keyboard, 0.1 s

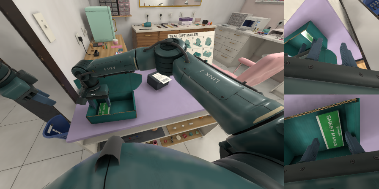R -212 396 306, 0 100 0, -99 0 -14, 64. L -359 270 239, 10 95 28, -82 -8 57, 44. Base. Head -14 46. Camera 459, 0 72 70, 100 0 0

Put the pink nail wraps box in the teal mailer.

R> d3 r17
